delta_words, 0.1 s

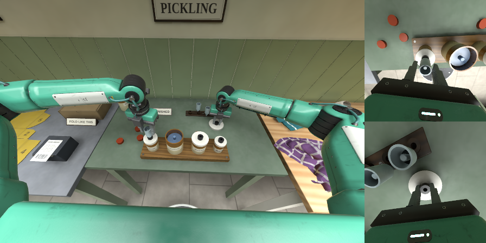R 214 565 498, 0 100 0, 97 0 -26, 24. L -152 424 327, 0 100 0, 97 0 -26, 42. Base. Camera 590, 0 74 67, 100 0 0

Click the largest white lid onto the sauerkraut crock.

R up 1 close 6 L up 1 tipaway 0 B500500500
